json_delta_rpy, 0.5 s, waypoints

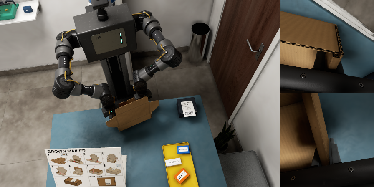R 499 -114 55, 18 2 -98, 13 -99 0, 9. L 467 114 54, 17 3 -98, -12 99 1, 10. Base. Camera 1265 -56 1489, -53 10 -84, 29 95 -7

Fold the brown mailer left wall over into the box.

{"right": {"position": {"x": -0.5, "y": 0.0, "z": 90.7}, "rotation": {"roll": -0.1, "pitch": 0.0, "yaw": 0.2}, "grip": 0.00}, "left": {"position": {"x": -0.7, "y": 0.7, "z": 89.9}, "rotation": {"roll": 0.2, "pitch": 0.1, "yaw": 0.0}, "grip": 0.00}}
